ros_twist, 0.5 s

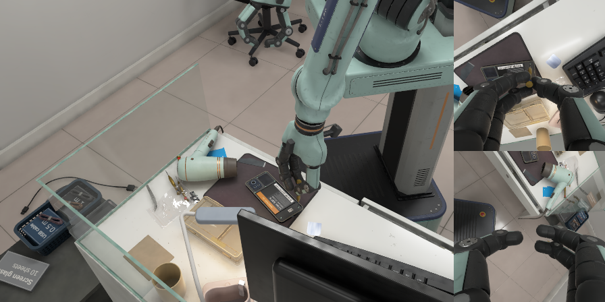R 378 79 225, 30 29 -91, 94 3 33, 20, tips 0 -22 158, 15 20 160, -15 20 160. L 354 491 102, 14 2 -99, -39 92 -4, 0, tips 0 12 177, 15 -7 173, -15 -4 174. Camera 476 1134 886, 3 -71 -71, -99 7 -11

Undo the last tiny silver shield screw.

right_twist: {linear: {x: 0.000, y: 0.000, z: 0.000}, angular: {x: 0.00, y: 0.00, z: 0.00}}
right_gripper: {position: 0.020}
right_thumb: {thumb_x: 0.000, thumb_y: 0.000, thumb_z: 0.000}
right_index: {index_x: 0.000, index_y: 0.000, index_z: 0.000}
right_middle: {middle_x: 0.000, middle_y: 0.000, middle_z: 0.000}
left_twist: {linear: {x: -0.003, y: 0.005, z: 0.000}, angular: {x: 0.00, y: -0.01, z: 1.05}}
left_gripper: {position: 0.000}
left_thumb: {thumb_x: 0.000, thumb_y: 0.000, thumb_z: 0.000}
left_index: {index_x: 0.000, index_y: 0.000, index_z: 0.000}
left_middle: {middle_x: 0.000, middle_y: 0.000, middle_z: 0.000}
